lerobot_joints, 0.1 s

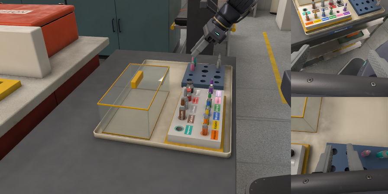R joints 9 13 15 124 97 -30 81, 482 -247 929, 60 -13 -79, -22 -98 0, 26. L joints -11 -36 -19 125 13 65 116, 273 217 1081, 43 -61 -66, -77 -63 8, 110. Torso joints 448. Camera 745 650 1287, -7 -86 -51, -99 11 -4
{"right_j1.pos": 8.8, "right_j2.pos": 12.7, "right_j3.pos": 14.6, "right_j4.pos": 123.8, "right_j5.pos": 97.2, "right_j6.pos": -29.5, "right_j7.pos": 81.2, "right_grip.pos": 23, "left_j1.pos": -11.0, "left_j2.pos": -36.1, "left_j3.pos": -19.4, "left_j4.pos": 125.4, "left_j5.pos": 13.5, "left_j6.pos": 65.4, "left_j7.pos": 115.8, "left_grip.pos": 100, "t1.pos": 448.1}

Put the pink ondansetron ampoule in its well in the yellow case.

{"right_j1.pos": 14.1, "right_j2.pos": 9.9, "right_j3.pos": 11.6, "right_j4.pos": 124.2, "right_j5.pos": 99.3, "right_j6.pos": -24.2, "right_j7.pos": 74.4, "right_grip.pos": 23, "left_j1.pos": -11.0, "left_j2.pos": -36.1, "left_j3.pos": -19.4, "left_j4.pos": 125.4, "left_j5.pos": 13.5, "left_j6.pos": 65.4, "left_j7.pos": 115.8, "left_grip.pos": 100, "t1.pos": 448.1}
